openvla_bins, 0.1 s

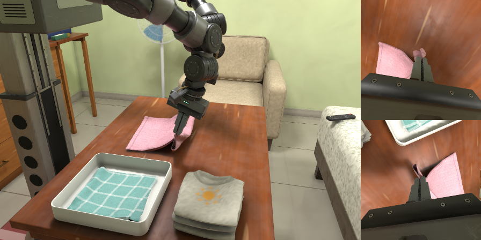R -6 30 862, -30 83 47, -88 -43 20, 3. L 61 -104 1136, -28 79 54, 96 26 11, 3. Camera 510, 0 -90 -44

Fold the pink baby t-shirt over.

128 128 128 128 131 130 1 128 129 128 128 125 126 2
